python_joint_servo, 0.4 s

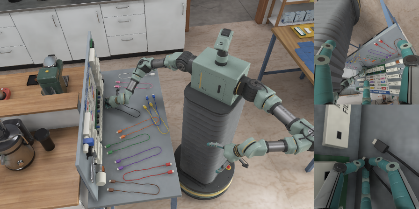R joints -5 64 -24 82 31 -83 -43, 316 -734 17, 10 -78 -62, -7 61 -79, 15, tips 0 -14 146, 15 6 147, -15 6 147. L joints 95 71 -96 122 -88 77 52, 383 230 286, -2 -53 -85, 88 39 -27, 142, tips 0 82 147, 71 -41 147, -71 -41 147. Torso joints 481. Base. Camera 1120 437 1491, -51 -43 -74, -61 79 -4
right.servo_j([-0.085, 1.112, -0.415, 1.439, 0.541, -1.444, -0.757])
right.gripper.move(0.015)
right.move_thumb(0.000, -0.014, 0.146)
right.move_index(0.015, 0.006, 0.147)
right.move_middle(-0.015, 0.006, 0.147)
left.servo_j([1.658, 1.239, -1.673, 2.130, -1.536, 1.336, 0.904])
left.gripper.move(0.142)
left.move_thumb(0.000, 0.082, 0.147)
left.move_index(0.071, -0.041, 0.147)
left.move_middle(-0.071, -0.041, 0.147)
torso.move(0.481)
base.move(0.000, 0.000, 0.000)

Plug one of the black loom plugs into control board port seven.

right.servo_j([-0.082, 1.108, -0.419, 1.431, 0.537, -1.437, -0.759])
right.gripper.move(0.017)
right.move_thumb(0.000, 0.009, 0.132)
right.move_index(-0.018, -0.010, 0.120)
right.move_middle(0.018, -0.010, 0.120)
